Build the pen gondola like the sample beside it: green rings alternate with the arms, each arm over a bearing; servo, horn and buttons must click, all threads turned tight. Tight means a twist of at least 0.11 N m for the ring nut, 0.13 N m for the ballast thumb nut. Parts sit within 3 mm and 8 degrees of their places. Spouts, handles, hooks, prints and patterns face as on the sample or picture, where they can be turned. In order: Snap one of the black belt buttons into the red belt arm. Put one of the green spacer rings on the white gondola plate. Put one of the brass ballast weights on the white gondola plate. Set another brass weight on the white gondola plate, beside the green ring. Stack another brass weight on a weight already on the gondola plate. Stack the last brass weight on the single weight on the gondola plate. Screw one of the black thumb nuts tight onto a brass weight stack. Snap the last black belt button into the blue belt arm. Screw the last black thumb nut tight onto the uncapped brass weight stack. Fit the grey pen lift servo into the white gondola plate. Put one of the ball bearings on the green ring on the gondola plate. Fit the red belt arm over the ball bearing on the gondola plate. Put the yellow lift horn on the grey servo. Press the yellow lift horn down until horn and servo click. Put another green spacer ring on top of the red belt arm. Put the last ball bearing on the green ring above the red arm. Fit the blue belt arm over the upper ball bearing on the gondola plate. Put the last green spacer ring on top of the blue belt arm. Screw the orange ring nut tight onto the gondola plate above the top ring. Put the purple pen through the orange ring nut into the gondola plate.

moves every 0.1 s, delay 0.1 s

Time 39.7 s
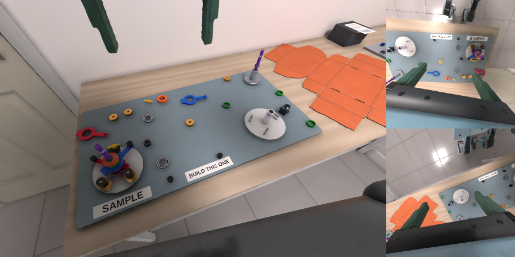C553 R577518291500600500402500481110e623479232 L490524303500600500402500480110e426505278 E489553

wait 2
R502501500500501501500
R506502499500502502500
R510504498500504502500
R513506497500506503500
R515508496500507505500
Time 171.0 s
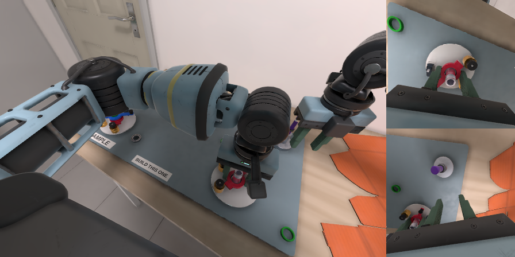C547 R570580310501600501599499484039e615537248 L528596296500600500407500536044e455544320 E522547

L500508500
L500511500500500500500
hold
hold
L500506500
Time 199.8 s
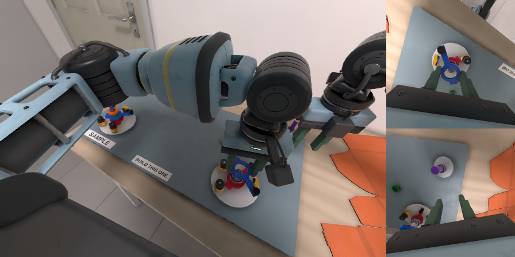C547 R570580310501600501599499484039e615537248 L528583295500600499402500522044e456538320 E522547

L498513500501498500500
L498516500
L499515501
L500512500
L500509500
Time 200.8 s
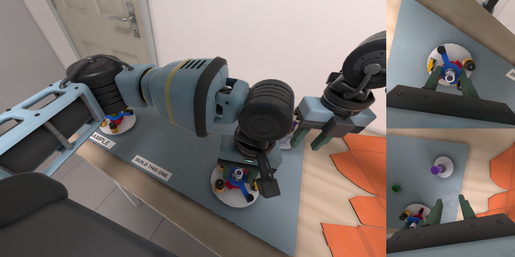C547 R570580310501600501599499484039e615537248 L528592295500600501402500520044e455544321 E522547

L500510500
L500511500
hold
hold
L500506500
L500501500500500501510e501496500
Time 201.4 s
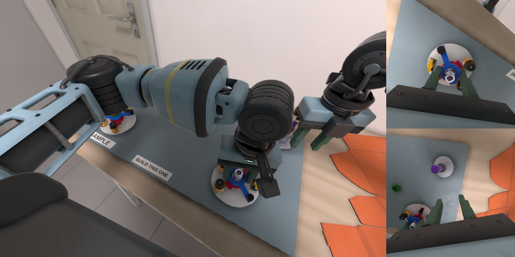C547 R570580310501600501599499484039e616538248 L528592296500600501402500520044e455544321 E522547

L500500500500500500509
L500499500
hold
hold
hold
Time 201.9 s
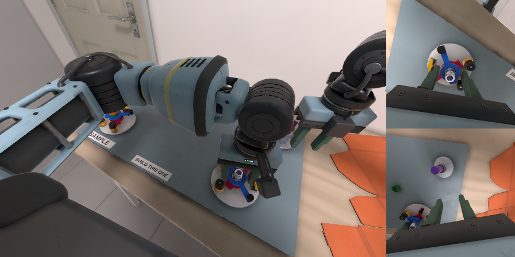C547 R570580310501600501599499484039e615537248 L527592295500600501402500520053e455542320 E522547

L500498501
L498489507500499500500
L494479515500498500494
L488481529500498500500
L483489542500497500500
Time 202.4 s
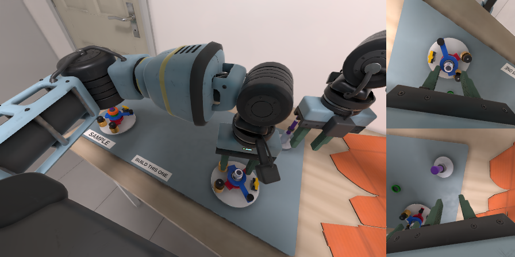C547 R570580310501600501599499484039e615537248 L525585302500600501402500518047e451539321 E522547

L481495548500496500500
R497501501 L481497549500497500500
R486503506 L481499549500497501500
R472506513 L481501549500496500500e483498501
R460510518 L481502549501496500500e483496500
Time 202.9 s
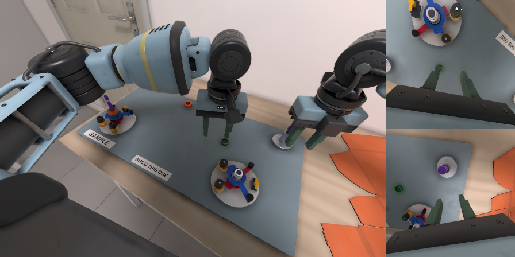C547 R563581312501600501599499484039e611538252 L514584328500600500401500511047e438539323 E522547

R453512520 L481502549501497500500
R451512521 L481503548500497500500
R452514521 L481505548500496500500
R453515521 L481506549501496500500
R455516520 L481507548501497500500
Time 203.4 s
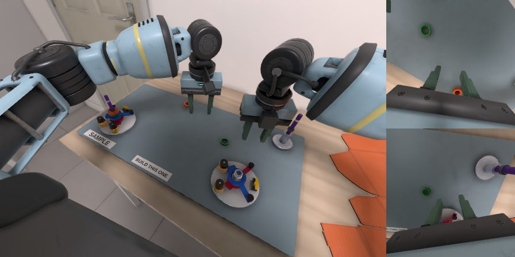C547 R538589323501600501599499484039e591541267 L504586355500600500400500504047e434540322 E522547

R463517516 L481509548501497500500
R473516511 L483511546501496500500
R486510506500500501500 L487513537501496500500
L491514525501497500500
R501500500 L496510513
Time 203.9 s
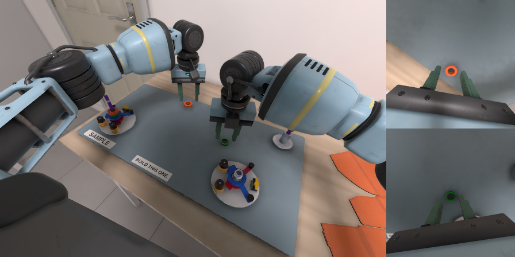C547 R526595329501600500599499484039e578544272 L495592376500600500400500498047e439543322 E522547

hold
hold
hold
R500505500
R500511500500499499500
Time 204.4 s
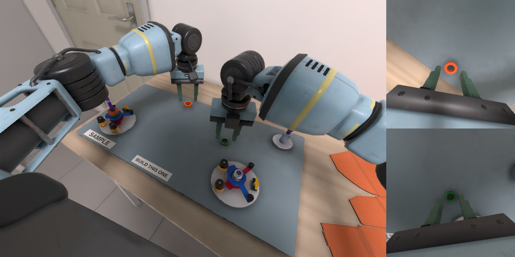C547 R526596329501600501599499484039e579544272 L495593377500600501400500498047e440543322 E522547

R500514500
R500513500500500500481
hold
hold
L499500500
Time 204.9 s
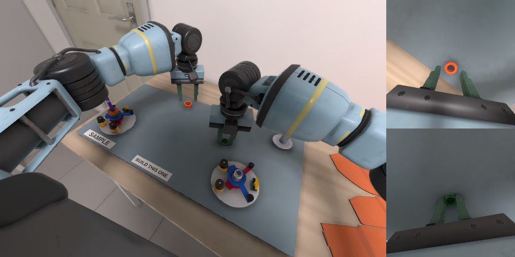C547 R526601329501600501599499484025e578547272 L495593377500600501400500498047e440543322 E522547

hold
R500500500500500500493 L500500500
R500497500500500500504
R500485498500499500500
R500471495500498500500
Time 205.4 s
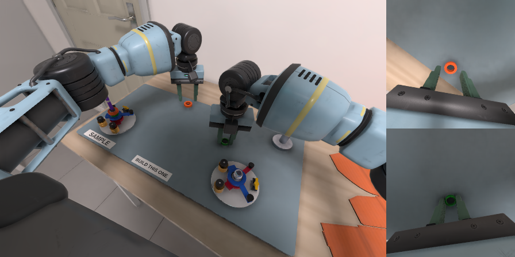C547 R526598328501600501599499485025e579545272 L494593377500600501400500498047e440543322 E522547

R501464485500497500500
R502463473499497500500
R503470462499497500500
R503479455499496500500
R503489451499496499500
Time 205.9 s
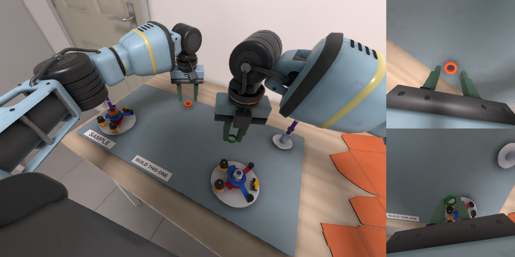C547 R527582313501600501600499491025e589538268 L495593377500600501400500498047e440543322 E522547

R502496452499496500500
R502504460499497500500
R502509471499497500500e512502493
R501508485
hold
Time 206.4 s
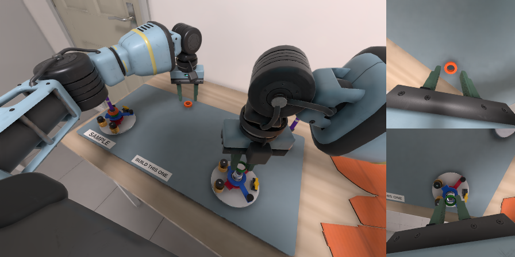C547 R528582295502600501600498497025e598538263 L494593377500600501400500498047e440543322 E522547

hold
hold
R499503500
R498507500 L500501500
R498509500 L500506500e501499501
R500509500 L500511500
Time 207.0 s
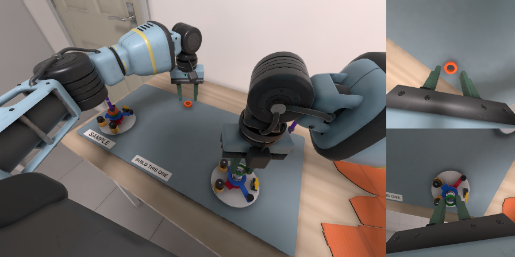C547 R528584295502600500600499496025e597539263 L495593377500600501400500498047e440543322 E522547

R500512500 L500514500
R500514500 L500515500499500500475
R500512500 L500510500
R500507500501500500510
R500503500500500500508 L500500500
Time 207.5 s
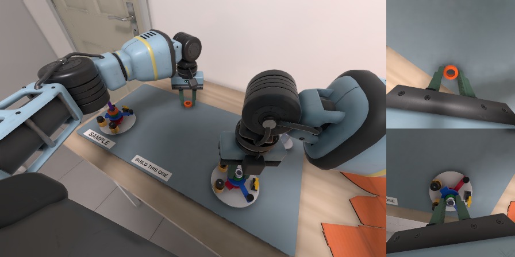C547 R528590294501600500600499496026e598542263 L495599377500600500400500498033e440545322 E522547

R500500501500500500500
hold
R500500500 L500498499500499500500
L502485496500498500500
R500497500500499500500 L504471490500496500500
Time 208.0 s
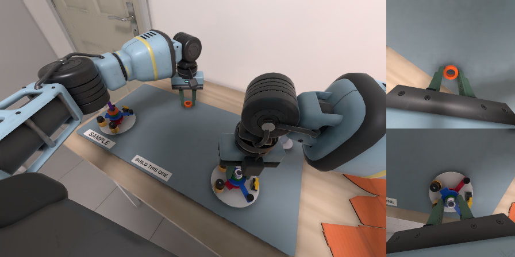C547 R528591295501600501600499497033e598542263 L495598376500600500400500497033e440544322 E522547

R501484500500495500500 L510467476500494500500
R503470500500490500500 L514471463500493500500
R509461500500479500500 L517478456500493500500e490489500
R518460500500469500513e510475491 L519483453499493500500e495490500
R528464500500465500500e518470484 L520488451499493500500
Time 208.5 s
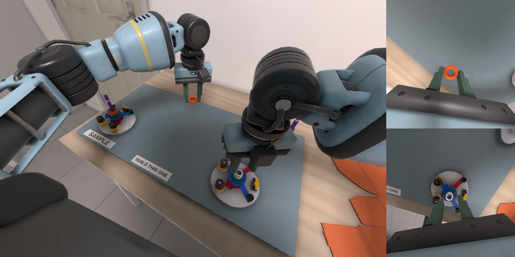C547 R530578295501600501598498520033e600534261 L502584360500600501401500485033e435538322 E522547

R535470500500465500500e523475478 L520491450499493500500
R540476501500464500500e525484476 L520492450499493500500
R544483500500464500500e526487473 L520494450499493500500
R546489500500464499500e525492473 L520496450499493500500
R546492501500463499500e523500475 L520496450500493500500
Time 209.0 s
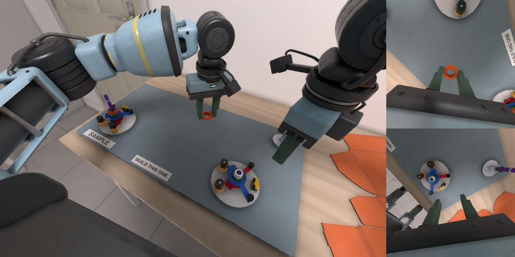C547 R551564295501600501565499576046e613524248 L512579333500600500404500472033e438536322 E522547

R547498500499463499500e521498474 L520499450500492500500
R545501500500464500500e520500474 L520500450499492500500
R536504501500464500500e515505481 L520501450499493500500
R526510500500466499500 L519504452499493500500
R514507501500479499500 L516507460500493500500
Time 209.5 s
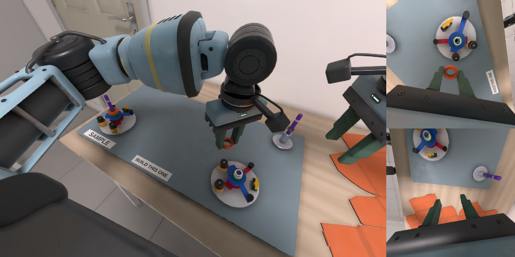C547 R573564295501600500503500600046e622527237 L523579306500600500409500460033e450535321 E522547

R504502500500492500500 L512508470500493500500
L506506484
R499500500
hold
hold
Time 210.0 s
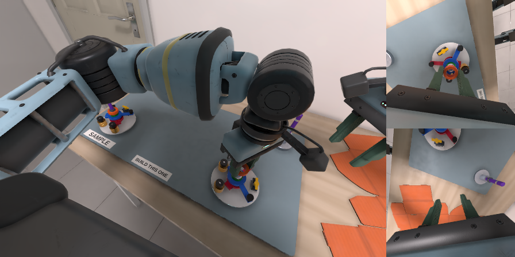C547 R576565295501600501490500600046e623528236 L528582295500600500412500453033e456536320 E522547

L499503501
L499507501
L499509500
L499508500
L500507500
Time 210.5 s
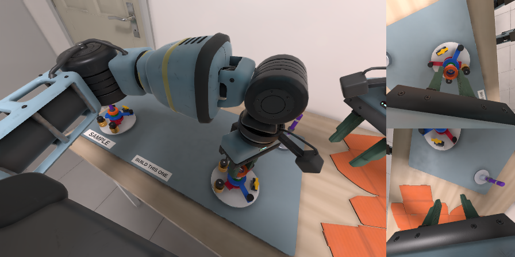C547 R576565295501600501490500600046e623528236 L528584295500600500412500453033e455538320 E522547

L500507500
hold
hold
L499501501500523500500
L500501501500547500500
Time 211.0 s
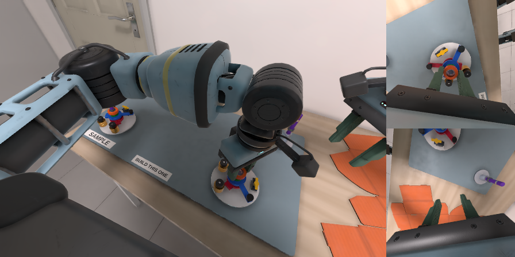C547 R576565295501600501490500600046e623528236 L528586295500600500410500456033e455539320 E522547

L500501501500557500500e500501500
L500501501500558500500
L500501501500558500500
L500501501501558500500
L500501501501558500500e501501500
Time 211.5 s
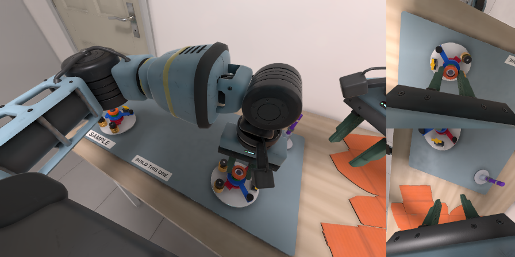C547 R576565295501600501490500600046e623528236 L528586296500600500418500557033e455541320 E522547

L500501501501558500500
L500501501500558500500e500499500
L499501501500558500500
L500501501501557500500
L500501501501557500500
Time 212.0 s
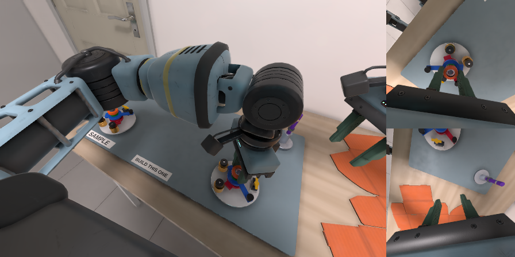C547 R576565295501600501490499600046e623527236 L528586295501600500511500599033e456541320 E522547

L499501500501558500500e500500500
L499501500501558500500
L500501500500558500500
L500501501500558500500e499500500
L500501500501558500500
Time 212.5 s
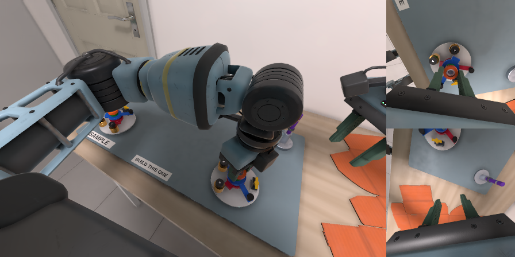C547 R576565295501600501490500600046e623527236 L528586295500600500593500537033e456541320 E522547

L500501500501558500500
L500501500500558500500
L500501500500558500500e500501500
L499501500500558500500
L499501500500558500500
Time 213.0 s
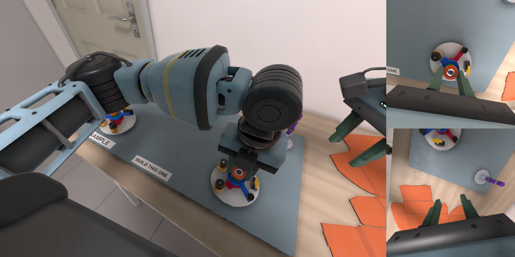C547 R576565295501600501490500600046e623528236 L528587296500600501577500436033e456542320 E522547

L500501500500558500500e500500500
L500501500500555500500
L500501500500542500500
L500501500500528500510
L500501499500515500508
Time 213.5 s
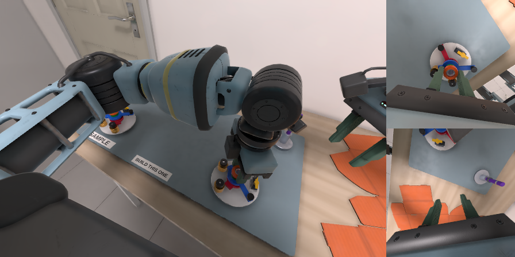C547 R576565295501600501490500600046e623528236 L528587296500600501495501400033e456543320 E522547

L500500499500506500500
hold
L500500500500496500500
L500500501500476500500
L500500500500453500500e500497500
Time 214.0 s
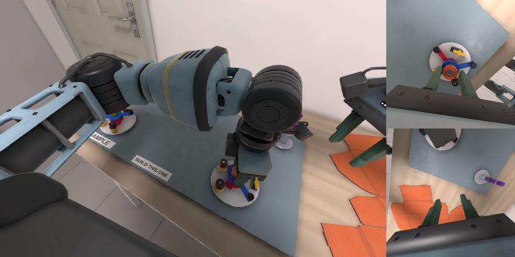C547 R576565295501600501490500600046e623528236 L528587295500600501492501400041e456543320 E522547

L500500500500442499500
L500500500500441499500
L500500500500441500500e500498500
L500500500500440500500
L501500500500440500500
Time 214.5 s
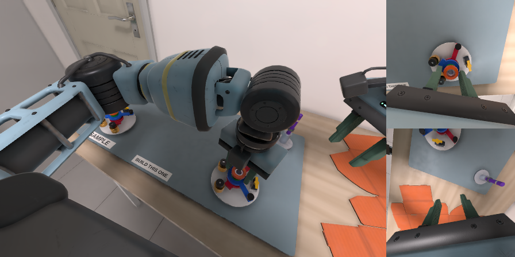C547 R576565295501600501490500600046e623528236 L528587295501600501583500445041e455542320 E522547

L500500500499440500500e500498500
L500500500500441500500
L500500501500440500500
L500500500500440500500
L500500500500440500500e500497500
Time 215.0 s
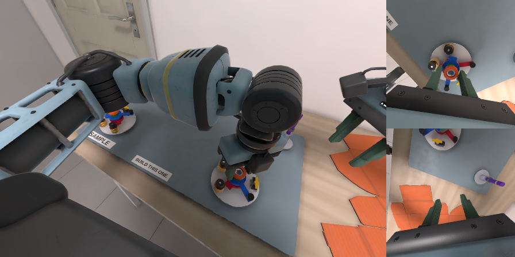C547 R576565295501600501490500600046e623528236 L528587296500600501586499551041e456542320 E522547

L500500500500441500500
L500500500500441500500
L500500500499440500500e500498500
L500500500499443500500
L499500500500456500500
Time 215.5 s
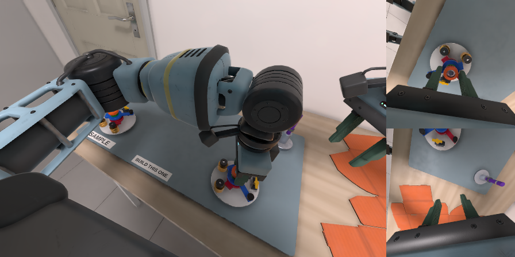C547 R576565295501600501490500600046e623528236 L528587296500600501493499600041e456541320 E522547

L500500500500472500481
L500500500500486500500
L500500500500494500500
hold
hold
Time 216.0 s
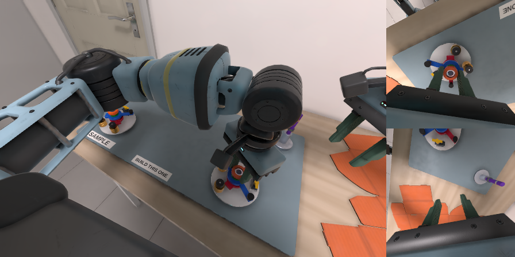C547 R576565295501600501490500600046e623528236 L528587296500600501457499590033e456541320 E522547

hold
hold
L500500500500522500500
L500500500500544500500
L500500500500552500500e500499500
L500500499500553500500
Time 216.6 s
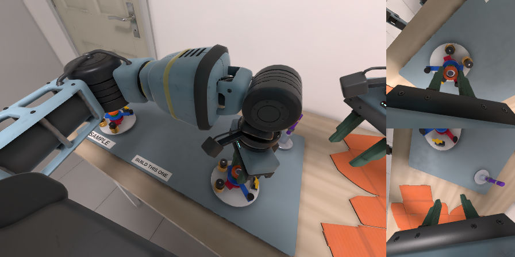C547 R576565295501600501490500600046e623528236 L528587296500600501507499600033e456541320 E522547

L500500499500553500500
L500500500500553500500
L500500500500553500500e500499500
L500500500500553500500
L500500500500554500500
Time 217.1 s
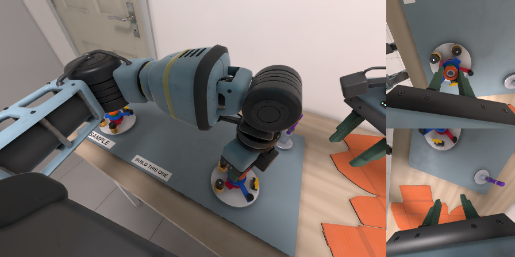C547 R576565295501600501490500600046e623527236 L528587296500600501587499549033e456542320 E522547

L500500500500553500500
L500500500500553500500e500499500
L500500500500553500500
L500500500500553500500
L500500500500553500500
